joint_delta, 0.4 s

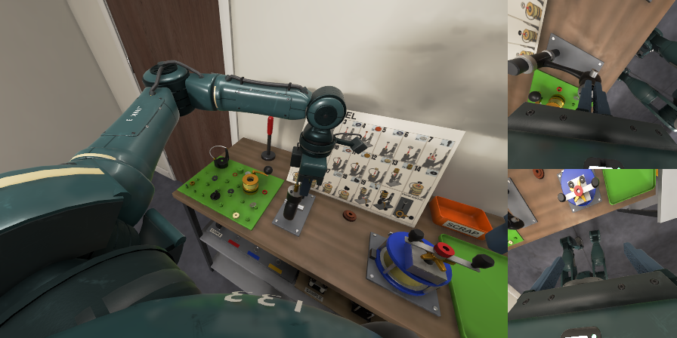R joints 131 45 -94 119 -52 98 -105, 317 -154 317, 0 0 -100, 0 -100 0, 110. L joints 103 39 -97 110 99 -87 2, 419 133 158, 1 0 -100, -93 -37 -1, 5. Torso joints 333. Base. Head 37 40. Camera 97 51 482, 61 46 -64, 60 -80 0

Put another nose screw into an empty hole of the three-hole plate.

L499500499501499501501510 B500500500 E499500
